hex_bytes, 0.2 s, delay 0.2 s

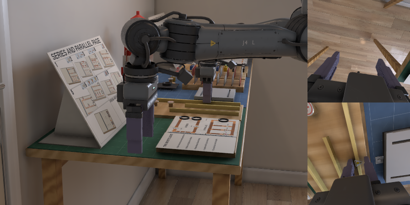R 199 430 1722, 0 100 0, 21 0 98, 28. L -25 319 936, 0 100 0, 20 0 98, 94. Base. Camera 466, 0 25 97, 100 0 0

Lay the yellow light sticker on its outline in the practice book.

7FF7FB7F5800800800D56800800800800800800000800800800
